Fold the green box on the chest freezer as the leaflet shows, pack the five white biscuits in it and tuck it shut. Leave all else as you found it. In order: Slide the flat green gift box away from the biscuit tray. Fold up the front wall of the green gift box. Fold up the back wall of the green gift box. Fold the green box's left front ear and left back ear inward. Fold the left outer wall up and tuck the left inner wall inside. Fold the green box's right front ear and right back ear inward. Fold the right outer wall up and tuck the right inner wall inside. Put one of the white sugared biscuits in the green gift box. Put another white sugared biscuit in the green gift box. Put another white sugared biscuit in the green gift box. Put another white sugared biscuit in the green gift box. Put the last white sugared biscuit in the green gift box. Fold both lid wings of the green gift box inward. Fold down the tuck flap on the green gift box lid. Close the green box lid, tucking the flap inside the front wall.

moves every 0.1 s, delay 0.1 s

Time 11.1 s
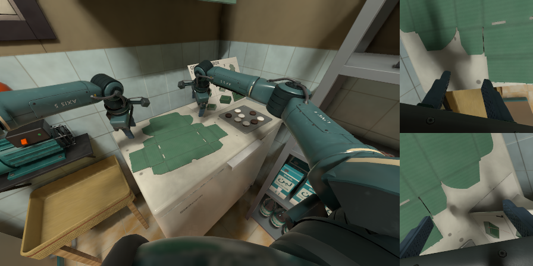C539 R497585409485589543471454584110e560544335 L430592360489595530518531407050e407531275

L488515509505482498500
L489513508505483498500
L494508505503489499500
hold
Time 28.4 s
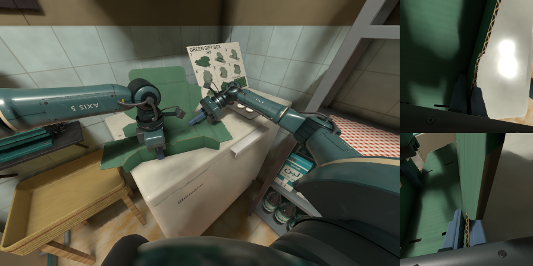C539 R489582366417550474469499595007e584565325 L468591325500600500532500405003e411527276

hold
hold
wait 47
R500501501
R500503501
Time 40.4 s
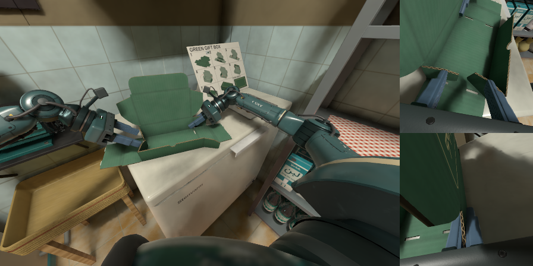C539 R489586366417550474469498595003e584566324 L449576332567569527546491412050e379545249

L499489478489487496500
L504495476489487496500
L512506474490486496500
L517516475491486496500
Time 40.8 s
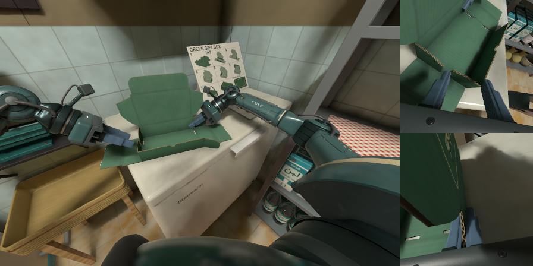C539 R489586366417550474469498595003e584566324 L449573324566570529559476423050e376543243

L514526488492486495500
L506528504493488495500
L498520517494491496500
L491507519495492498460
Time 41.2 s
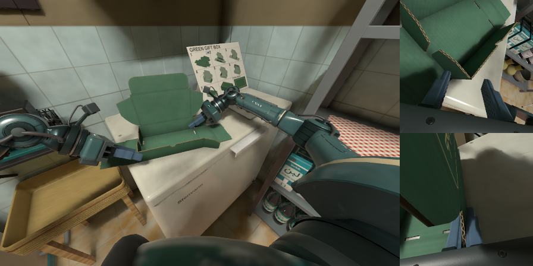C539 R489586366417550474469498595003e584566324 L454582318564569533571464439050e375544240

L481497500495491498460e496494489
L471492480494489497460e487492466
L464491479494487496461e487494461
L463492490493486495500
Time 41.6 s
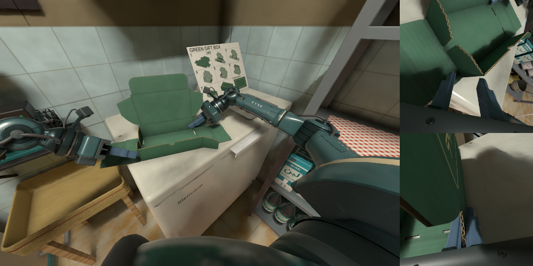C539 R489587366417550475470498595003e584567324 L447583319562569536577456453030e373544235

L463492503492486494500
L462492510492486494500
L461493513493486494500
L461493513493485494500
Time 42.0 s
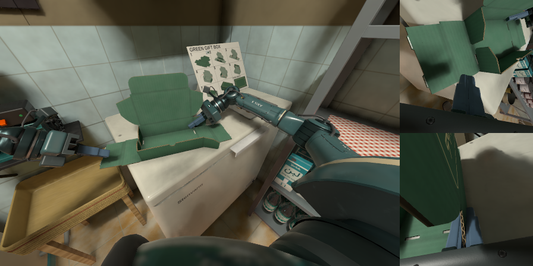C539 R489586366417550474469498595003e584566324 L429578319559569542580445477000e370542225

L461494513493485494500
L464494512493487495500
L476496508495492497500
L492498503498497499500
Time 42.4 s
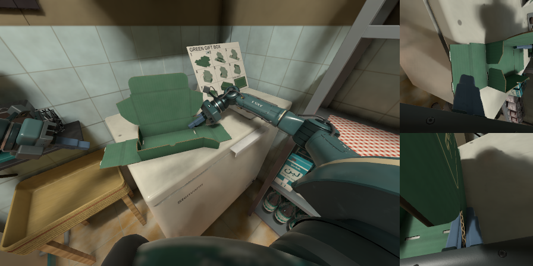C539 R489586366417550474469498595003e584566324 L414576324556569547578438497000e370542224

hold
hold
R501499501499500505500 L498517511
R502496501497500509500 L499531520
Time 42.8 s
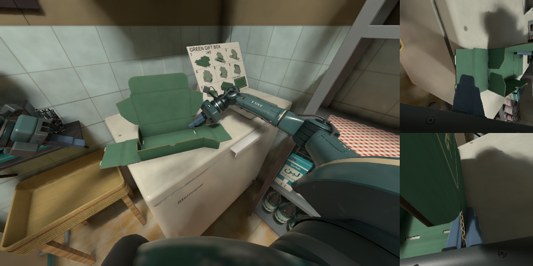C539 R489586366417550474469498595003e584567324 L412576325555569547578437501000e370542226

R502494501496500511500 L513531521500501500500
R502493500497500511500 L528518515e505502520
R501496500498500508500 L536508512e506496519
L533502511
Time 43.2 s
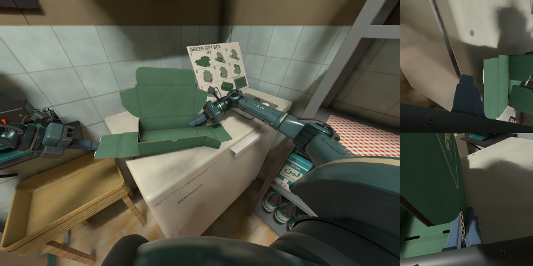C539 R490584366411536472470499595003e585570322 L420587332556569546578437500000e373545235

R499504500502500497500 L522499507
R498507500503500492500 L511496504
R498508500504500489500 L506495503
R498508499504500489500 L506494503
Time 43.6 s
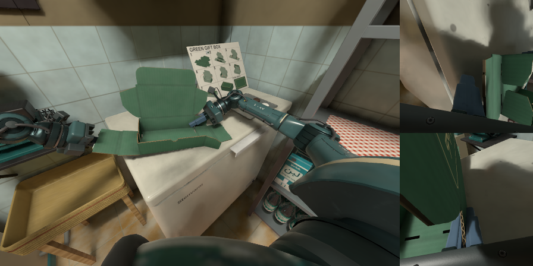C539 R489585367413540473470499595003e585569323 L427586335556569546578437500000e374544238

R499505499503500493500 L512491504
L518487506
L523486508
L524486508500500500540
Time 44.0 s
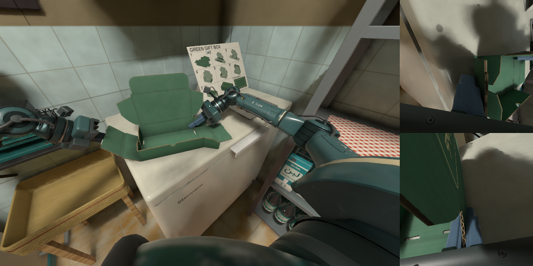C539 R489586366417550474470499595003e584567324 L432582337556569547578437500000e375542241

R499502500 L523486508500500500540
L521486508500500500540
L517493506500500500533
L514503502
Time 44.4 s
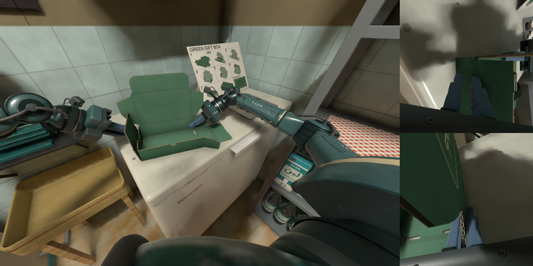C539 R489586366417549474469499595003e584567324 L442576340555569547578437500019e378538247

L514509500
L517510501
L516511502500499503500
L513512502500497508500
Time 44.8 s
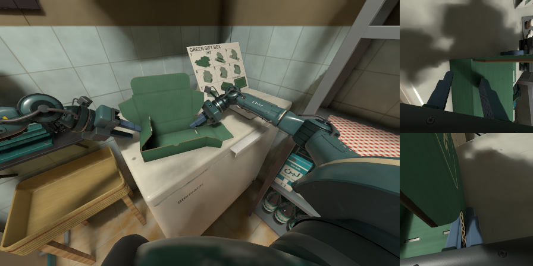C539 R490586367418550474469499595003e584566324 L446578341555569547578437500042e380537249

L508512501500495513500
L503511502499493516500e514469511
L500511502499492518500e518469514
L499511503499492519497e520472515
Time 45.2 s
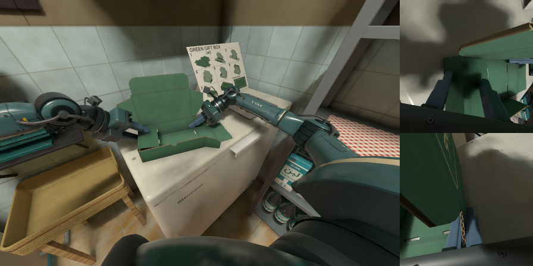C539 R489586366418550474469499595003e584567324 L450580341541576551586450505044e384529253

L498510503500491519500
L497509504500491519494
L496507505501491518500
L495507506502490517492
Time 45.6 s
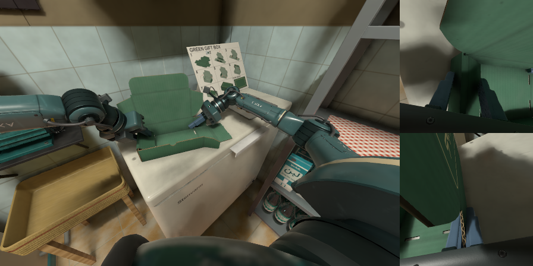C539 R489587366417550474470499595003e584567324 L450584343510583555596477517036e396517261

L494508507502490517500
L495507507501491515490
L494506505501494510471
L495504502
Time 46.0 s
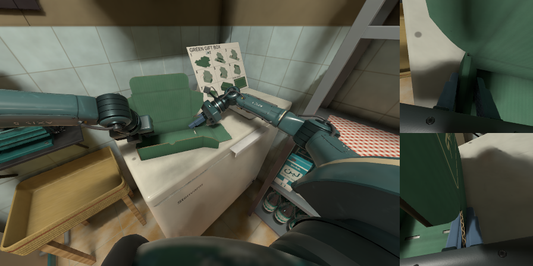C539 R489587367417550475471498596003e584567324 L448585345484581556595498530022e405513267

L494505501
L496505502
L496505502499499500500
hold
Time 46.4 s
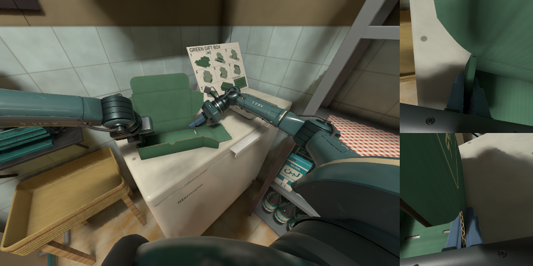C539 R489587367417550476471498596003e584567324 L446585345482580557595500530009e404513267

hold
L498509501499498499507
L498514501
L498518501
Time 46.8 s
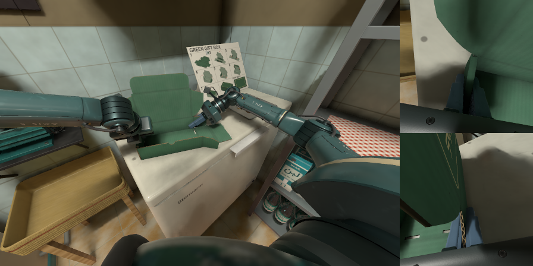C539 R489587367417550476471498596003e584567324 L446586345483580557595499530010e404514267

L498518500499499500507
L498518500
L497521501501499501500e503507505
L497525501
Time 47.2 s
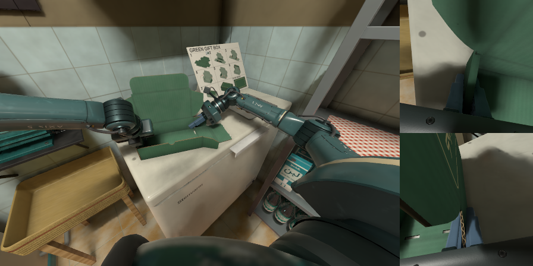C539 R489587367417550476471498596003e584567324 L446589346483582554595499530010e404515268

L497527501
L496527502
hold
hold
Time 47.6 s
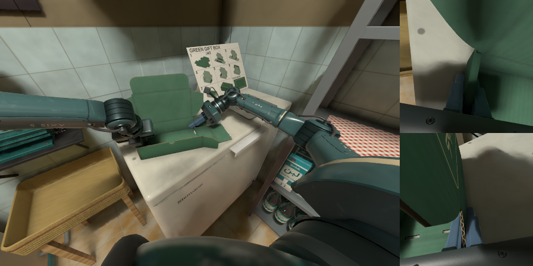C539 R489587367417550476471498596003e584567325 L446590346484583553595499530010e404515269

hold
R498500499 L496517502505498502510
R498498499 L496508502505498502506
R498498499 L496499503
L497491503
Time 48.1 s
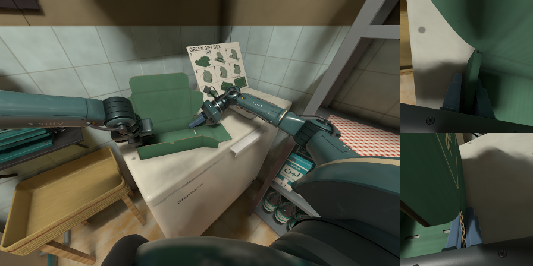C539 R489586367417550476471498596003e584566324 L446589345483584552595500531016e404515268

L497491503
hold
hold
R500500500500500500517 L500500501501500500484
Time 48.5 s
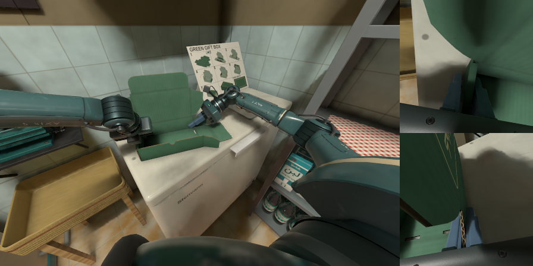C539 R489586366417550474469498595003e584566324 L445587345482581556595500531016e404514267

R500500500
hold
hold
R503500501 L500501499
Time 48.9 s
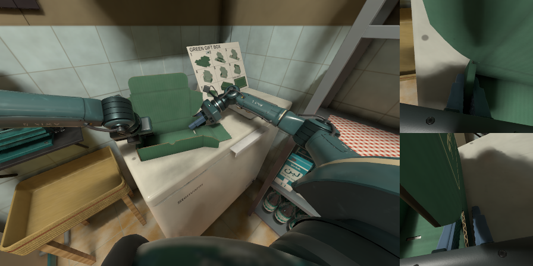C539 R489586366417550474469498595020e584566324 L445587345482581556595500531009e404514267

R520498507 L500503499
R538495513 L500505500
R548494516
R546493512500500499540
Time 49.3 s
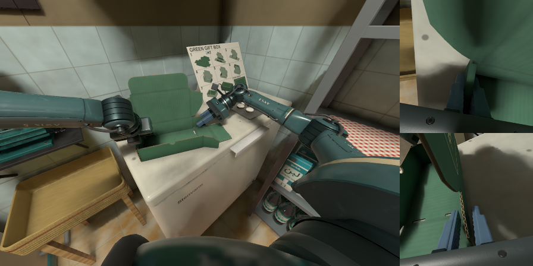C539 R502584371417550475470498595020e589564322 L445587346482581556595500531009e404514267

R536487498500503496540
R524480483502507492540
R516476471503509488540
R512475468502510488540
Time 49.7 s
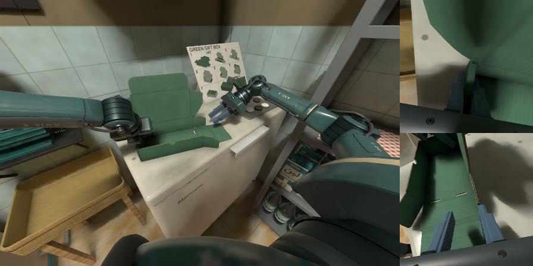C539 R514576365421559483478499597047e601557315 L445587346482581556595500531009e404514267

R506484478501507493540
R502495492500502498540
R500501500500499500540
R499501501500499500536
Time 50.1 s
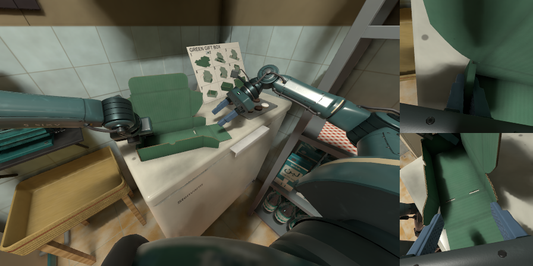C539 R516572359424564488483499599083e606554311 L445587345482581556595500531009e404514267

hold
hold
hold
R500500498500501499500
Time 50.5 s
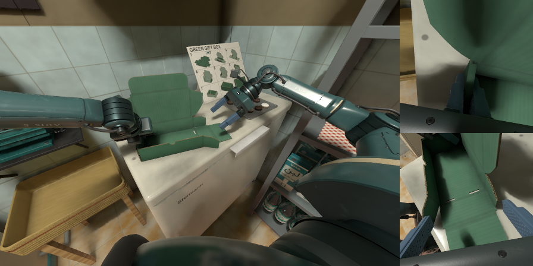C539 R515572359424564488483499599110e606554311 L445587346482581556595500531009e404514267

R502501488500505494500
R504502477501509489500
R504503472501511486500
R503507473501511488500
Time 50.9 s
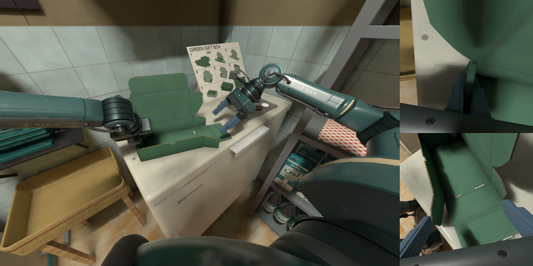C539 R516572351432574496494499600110e610550307 L445587346482581556595500531009e404514267

R497520481500509498500
R490531492500506509500
R488525510500502509500
R489511527
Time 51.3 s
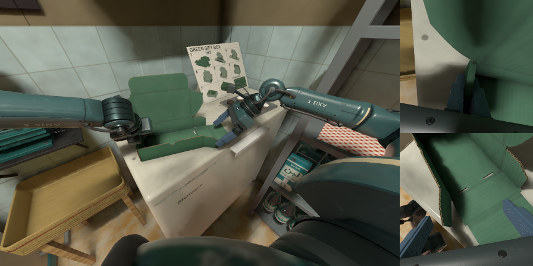C539 R514581346430571503503499600110e614549302 L445587346482581556595500531009e404514267

R489502536e480512524
R489500535
R489500524500494500500
R490501511500488500500 L500505500500501500500
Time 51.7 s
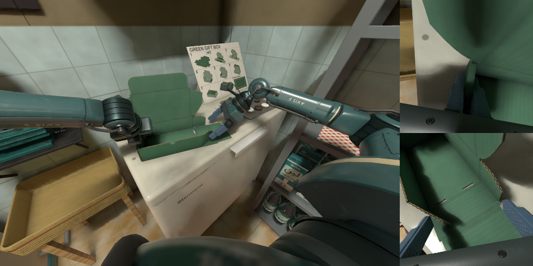C539 R509582361429571500499499600110e605555312 L445587346481581556595500532009e404514267

R491500502500485501500
R491500498500484501460
R495500495500490500460
R498500493500496499460
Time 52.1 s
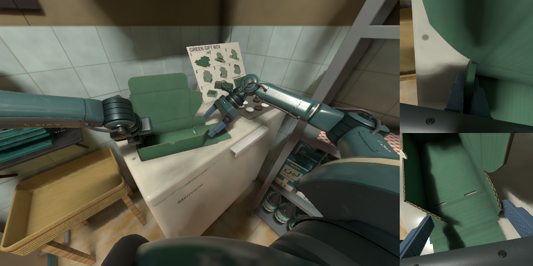C539 R506582360430570486479499598099e598557317 L445587346481581556595500532009e404514267

R501500491500500500460
R499501491500500500466
R492501492
R485500493
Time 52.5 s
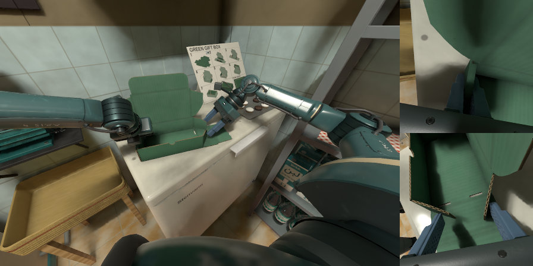C539 R506582357431570486479499598068e600557316 L445587346482580557595500531009e404514267

R480500493
R479501492500500501529
R479501493
R479501492499498502500
